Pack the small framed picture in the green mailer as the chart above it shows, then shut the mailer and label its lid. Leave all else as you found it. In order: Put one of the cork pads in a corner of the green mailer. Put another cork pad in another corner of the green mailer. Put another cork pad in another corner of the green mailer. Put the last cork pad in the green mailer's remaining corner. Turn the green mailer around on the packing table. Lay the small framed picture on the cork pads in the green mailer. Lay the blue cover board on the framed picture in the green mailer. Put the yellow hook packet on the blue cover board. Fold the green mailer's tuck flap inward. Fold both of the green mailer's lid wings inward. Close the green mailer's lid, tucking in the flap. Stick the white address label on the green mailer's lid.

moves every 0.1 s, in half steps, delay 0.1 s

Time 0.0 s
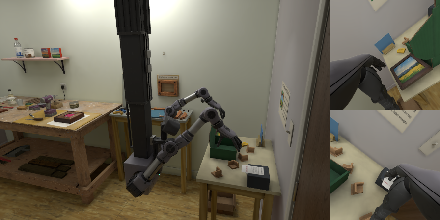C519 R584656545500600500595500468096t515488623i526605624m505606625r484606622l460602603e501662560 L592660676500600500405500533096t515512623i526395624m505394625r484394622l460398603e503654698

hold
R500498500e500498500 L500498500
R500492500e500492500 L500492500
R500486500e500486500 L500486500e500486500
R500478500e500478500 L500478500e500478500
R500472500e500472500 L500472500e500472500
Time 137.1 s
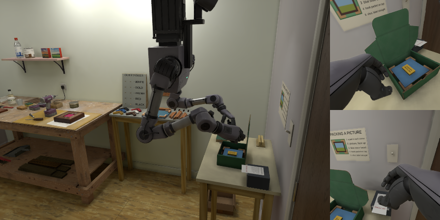C519 R584629520541575552588482456025t515527625i522567625m505567625r489540566l473538559e469623527 L601660620484594470415503552025t515473624i522434625m505433625r489460566l473462559e510622666

B495546477
B495536482
B497526487
B498516492
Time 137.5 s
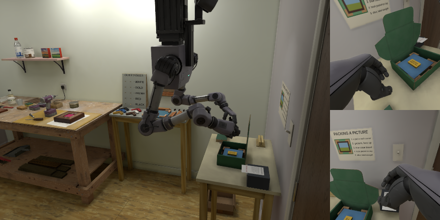C519 R583629534544575549585482451025t515527625i522567625m505567625r489540566l473538559e469623549 L606660632483594471418503557025t515473624i522434625m505433625r489460566l473462559e519622686

B499507497
hold
hold
hold
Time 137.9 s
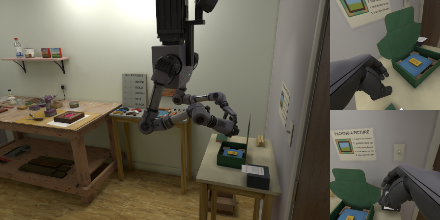C519 R583629536545575548585482450025t515527625i522567625m505567625r489540566l473538559e469623554 L607660633482594471419503558025t515473624i522434625m505433625r489460566l473462559e521622690

hold
R523492506510494499500 L511484489494498505500
R549482511520488498500 L522468478487496507500
R572474512526484495500 L537452466479494510500
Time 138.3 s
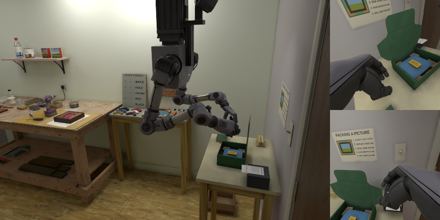C519 R586628537543573553586484452025t515527625i522567625m505567625r489540566l473538559e471623553 L608658632481593468418503557025t515473624i522434625m505433625r489460566l473462559e522622689

R576474518530482497500 L538444460475494515500
R581474520534480496500 L543436453472492517500
R579476520532482497500 L543434451470492517500
R563490527524486497500 L543434451469492515500
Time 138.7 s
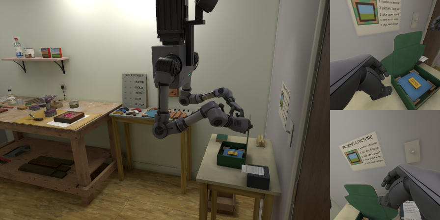C519 R603622541536557573592491461025t515527625i522567625m505567625r489540566l473538559e489626546 L617645622473583450415504552025t515473624i522434625m505433625r489460566l473462559e534624690

R546504535514492499500 L545434453469492515500
R521508526 L543436453469492515500
R507502509 L541438453471492513500
L537442452471492513500
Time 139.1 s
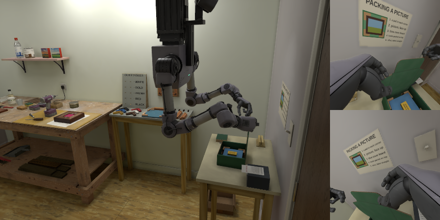C519 R611621547533550580594494465025t515527625i522567625m505567625r489540566l473538559e502627550 L626630611468566432412505546025t515473624i522433625m505433625r489460566l473462559e546625687

L533452452475494511500
L521470453481494508500
L507488455487496505500
L499498472
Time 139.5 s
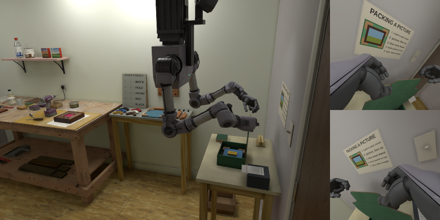C519 R611621547533550580594494465025t515527625i522567625m505567625r489540566l473538559e502627551 L632621600467552421409505542025t515473624i522433625m505433625r489460566l473462559e553626678

L499500490
hold
hold
hold
hold
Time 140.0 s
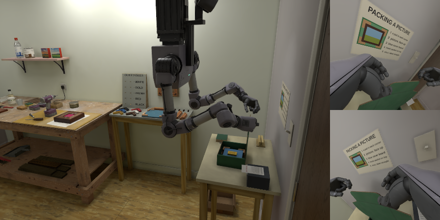C519 R611621547533550580594494465025t515527625i522567625m505567625r489540566l473538559e502627551 L631621598467550420409506541025t515473624i522433625m505433625r489460566l473462559e552627673

R503506508 L497506492
R506510515 L494510483
R511516525 L491516475
R513518529 L489518471
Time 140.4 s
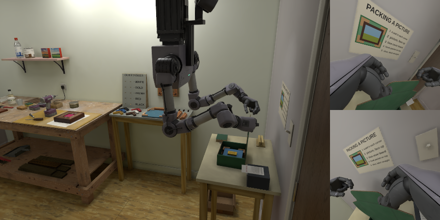C519 R611623549533550580594494465025t515527625i522567625m505567625r489540566l473538559e503627553 L631623596467550420409506541025t515473624i522433625m505433625r489460566l473462559e551627670

R513520531 L489520469
R511518527 L489518471
R509514523 L492514479
R506510517 L492510485
